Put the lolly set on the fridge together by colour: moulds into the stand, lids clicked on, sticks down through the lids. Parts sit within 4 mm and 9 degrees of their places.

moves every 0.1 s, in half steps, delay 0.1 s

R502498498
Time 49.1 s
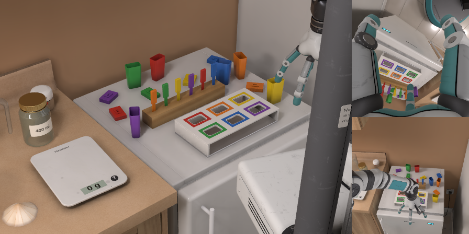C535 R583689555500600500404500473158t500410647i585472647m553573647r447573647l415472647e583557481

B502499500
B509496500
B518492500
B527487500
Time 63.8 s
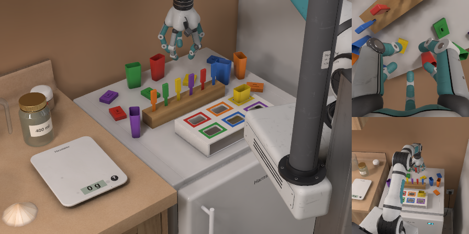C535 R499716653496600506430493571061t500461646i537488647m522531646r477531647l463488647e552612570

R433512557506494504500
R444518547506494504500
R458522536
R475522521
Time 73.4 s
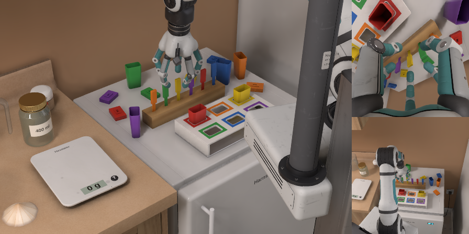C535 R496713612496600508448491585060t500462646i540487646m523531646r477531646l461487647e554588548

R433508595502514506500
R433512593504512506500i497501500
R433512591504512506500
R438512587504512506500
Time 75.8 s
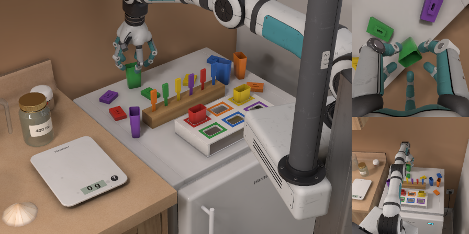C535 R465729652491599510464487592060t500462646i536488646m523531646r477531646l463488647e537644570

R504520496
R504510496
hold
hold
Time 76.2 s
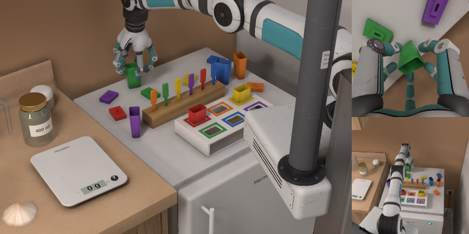C535 R465732652491599510464487592060t500462646i536488646m523531646r477531646l463488647e536646571

hold
Rt500503500i498501500m498498500r502498500l503501500
Rt500505500i496501500m498497500r503497500l505502500
Rm498497500r503497500
Rt500505500i496501500m498497500r503496500l505502500
Rt500505500i496501500m498497500r502496500l505501500
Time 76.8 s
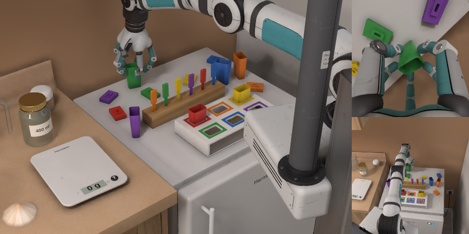C535 R465732652491599510464487592051t500467646i533489646m521528646r480527646l468490647e536646571

Rt500505500m498497500r502496500l505501500
Rt500505500i496501500m498497500r503496500l505502500
Rt500505500i501500500m498497500r503497500l500500499
Rt500505500m498497500r503496500l500500499
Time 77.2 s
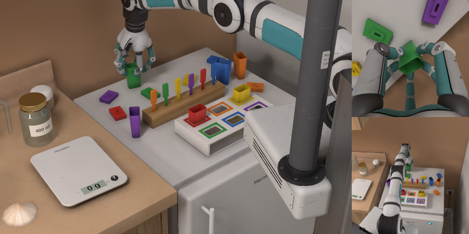C535 R465732652491599510464487592041t500474646i531490647m518524646r483523646l471491647e536646571

Rt500505500m497497500r503496500
Rt500505500m497497501r503496500
Rt500505500m497497500r503496500
Rt500499500m497496500r500500499
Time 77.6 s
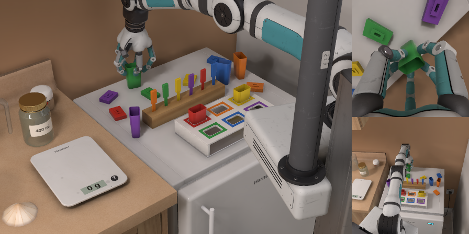C535 R465732652491599510464487592033t500478647i533490647m515522647r486520647l471491646e536646571

Rt500502498i497501499m499497498r502497498l502500499
Rt500507496i492502497m496493496r506492495l508502497
Rt500512495i486504495m493490494r508488494l513504495
R504492498t500512494i485504494m492489494r509487493l514505494
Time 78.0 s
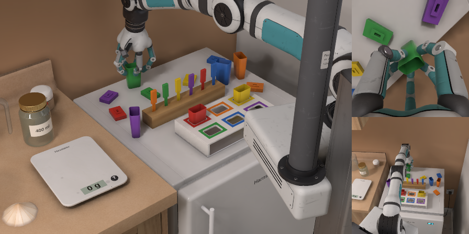C535 R465732652491599510464487592029t500479646i531490646m514519646r487519646l472491646e536646571

R504484498r507487493
R506458492l513503495
R513422485500498500500t500511495
R521400473
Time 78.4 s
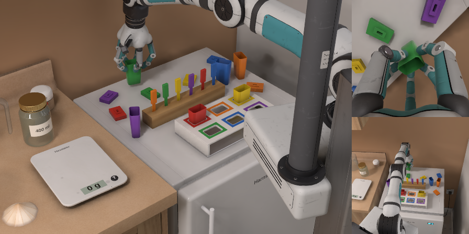C535 R466724651491599510464487592028t500479646i530491646m513519645r487519646l473491646e537636570

R534410458500496500500
R543426446500494500500m495490495r506488494l514503494
R549440436498494498500
R558450425498492498500
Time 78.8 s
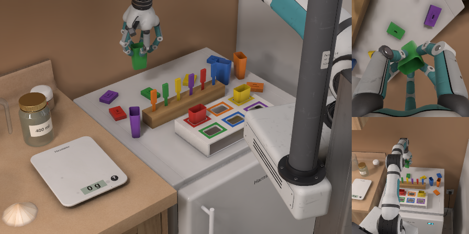C535 R474708640490599510460487591028t500479646i530491646m513519645r487518646l473491646e543610562

R566462415498492498500
R573470407498490498500
R575480402498490498500
R577488400498490498500
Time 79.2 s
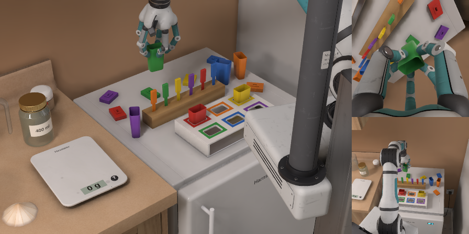C535 R488701621490599510454487588028t500479646i530491646m513519645r487518646l473491646e554589549

R577496400496490498500
R577500400496490498500i486502494m496489495r505487494
R577504400498490498500
R577508400498490498500
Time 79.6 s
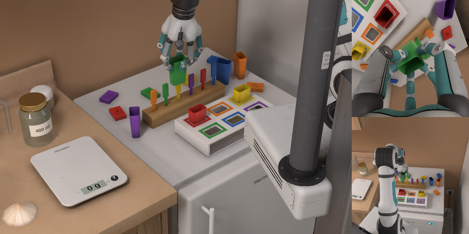C535 R504701600491599508447488584028t500479647i530490646m513519645r487518646l473491646e565576536

R577518402498490496500
R575528406498490498500
R564540417498490498500
R549552434498492498500
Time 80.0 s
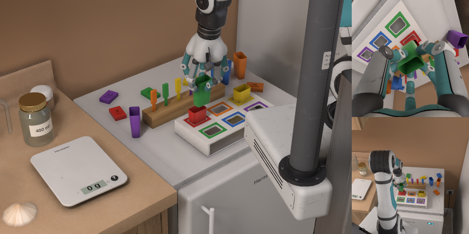C535 R519707580491599507441489580028t500479647i530490646m513519645r487518646l473491646e573570527

R530554459
R515544483t500512494m496490496r504488495
R506526494498500500500
R504510498
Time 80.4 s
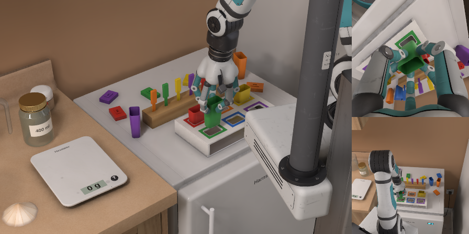C535 R523717575492600506440491579028t500479647i530490646m514519646r487518646l473491646e570572529

hold
Rl515503493
hold
R502510500
R502528502500498500500
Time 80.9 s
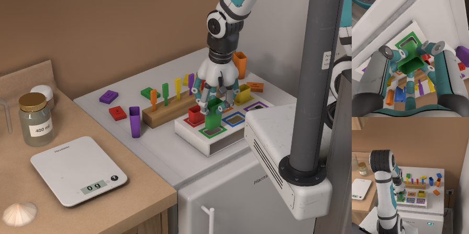C535 R523717575492600505440491579028t500479647i530490646m514519646r487518646l473491646e569572530

R502546502
R502554500
R502548498
R502534498
